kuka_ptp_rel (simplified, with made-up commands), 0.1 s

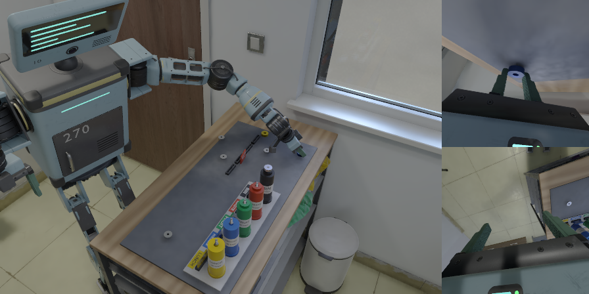R joints 125 68 -80 117 -72 108 -137, 375 -333 358, 9 1 -100, -17 99 0, 110. L joints 90 61 -105 57 57 -48 80, 545 692 29, 31 53 -79, -87 50 0, 31. Torso joints 489. Base. Camera 1141 -373 1025, -55 54 -64, 70 72 0

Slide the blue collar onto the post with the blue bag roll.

L: PTP_REL {A1 1.67, A2 1.44, A3 0.64, A4 2.14, A5 -0.08, A6 -1.71, A7 -1.35}
L: GRIP(25.4)
